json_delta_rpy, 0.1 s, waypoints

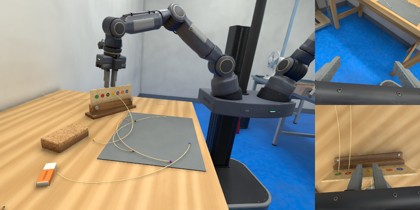R 216 -745 912, -10 -9 -99, -69 72 0, 20. L 408 76 938, 32 -73 -60, -88 -46 10, 110. Camera 963 -636 1077, -94 12 -31, 11 99 7

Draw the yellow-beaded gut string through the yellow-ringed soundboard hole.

{"right": {"position": {"x": -0.5, "y": 0.2, "z": -30.4}, "rotation": {"roll": 0.0, "pitch": 0.0, "yaw": 0.4}}, "left": {"position": {"x": 0.4, "y": 0.3, "z": -0.2}, "rotation": {"roll": -0.1, "pitch": -0.1, "yaw": 0.0}}}
